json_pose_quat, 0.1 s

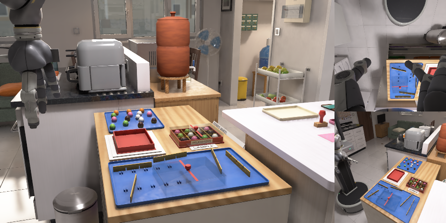R 490 -193 317, 0 0 -100, 0 100 0, 93, tips 0 -65 176, 30 125 157, 0 51 178, -30 125 157. Base. Camera 659 -995 535, 19 94 -29, 98 -20 -1
{"arm": {"position": [0.490, -0.193, 0.317], "rotation": [0.000, 0.000, -1.000, 0.000], "gripper": 0.093, "thumb": [0.000, -0.065, 0.176], "index": [0.030, 0.125, 0.157], "middle": [0.000, 0.051, 0.178], "ring": [-0.030, 0.125, 0.157]}, "base": [0.000, 0.000, 0.000]}

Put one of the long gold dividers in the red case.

{"arm": {"gripper": 0.075, "thumb": [0.000, -0.056, 0.176], "middle": [0.000, 0.039, 0.178]}}
